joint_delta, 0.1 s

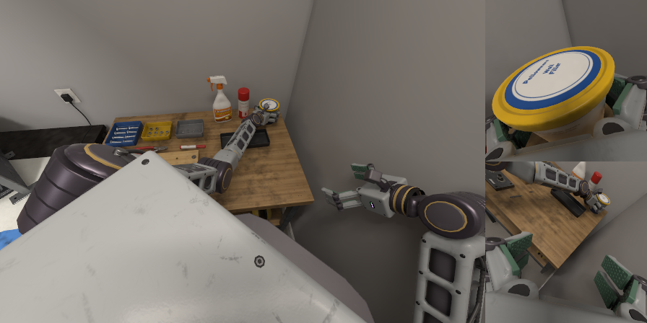R joints 10 18 -21 132 47 -88 147, 464 -17 253, 31 67 -68, 95 -28 15, 112. L joints 34 7 18 47 41 -15 132, 848 459 51, 94 11 -33, 12 -99 0, 112. Torso joints 422. Camera 85 47 699, 47 38 -80, 62 -78 0

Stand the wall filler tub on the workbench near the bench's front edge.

L500499502501497499502489
